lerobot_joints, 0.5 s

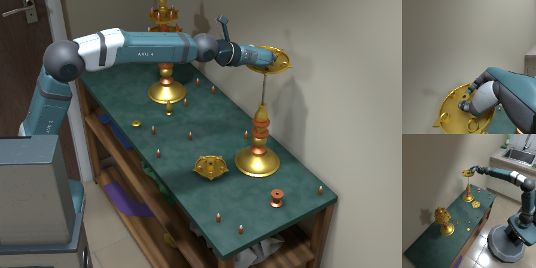R joints 70 16 87 12 70, 331 -645 421, 74 -41 -53, -48 -88 0, 9, tips 16 29 124, 15 62 125, 7 45 63. Torso joints 485. Base. Camera -988 -404 1253, 76 -3 -65, -4 -100 0
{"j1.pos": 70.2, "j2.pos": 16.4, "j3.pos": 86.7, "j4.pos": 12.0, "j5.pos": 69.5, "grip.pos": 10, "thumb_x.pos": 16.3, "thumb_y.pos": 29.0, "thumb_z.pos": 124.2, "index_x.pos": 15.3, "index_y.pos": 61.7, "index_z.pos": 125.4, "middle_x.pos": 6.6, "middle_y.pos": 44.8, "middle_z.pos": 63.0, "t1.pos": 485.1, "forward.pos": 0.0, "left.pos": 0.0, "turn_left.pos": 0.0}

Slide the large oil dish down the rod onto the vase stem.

{"j1.pos": 70.3, "j2.pos": 16.1, "j3.pos": 87.5, "j4.pos": 11.4, "j5.pos": 69.5, "grip.pos": 0, "thumb_x.pos": 20.3, "thumb_y.pos": 49.9, "thumb_z.pos": 117.2, "index_x.pos": 19.3, "index_y.pos": 41.6, "index_z.pos": 117.4, "middle_x.pos": 6.5, "middle_y.pos": 44.8, "middle_z.pos": 63.0, "t1.pos": 485.4, "forward.pos": 0.0, "left.pos": 0.0, "turn_left.pos": 0.0}
